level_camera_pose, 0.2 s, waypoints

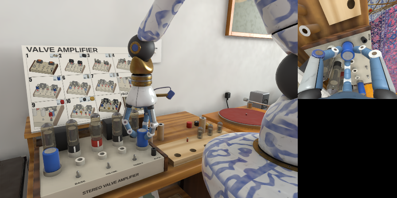R -19 244 535, 1 100 0, -29 0 -96, 30, tips 0 -23 146, 20 13 147, -19 11 146. Base. Camera 1151, 0 25 97, 100 -1 0
R495561384501600500471500404030t500500500i500500500m500500500 B500500500

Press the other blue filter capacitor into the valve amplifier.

R495561384501600500470500404034t500498500i502501500m498501500
